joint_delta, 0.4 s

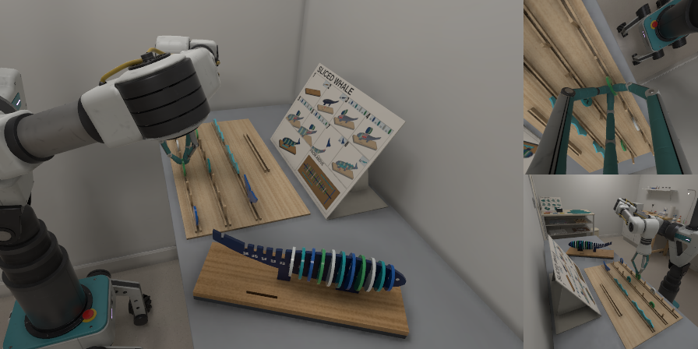R joints 123 25 -104 106 -70 81 137, 451 11 911, 0 0 -100, -50 86 0, 1, tips 0 -6 198, 9 5 199, -4 2 199. Torso joints 225. Base. Camera 386 -779 1429, 29 76 -59, 95 -32 5

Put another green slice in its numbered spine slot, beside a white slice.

R526503521486531532488504t500511496i483490493m515492493 B500500500
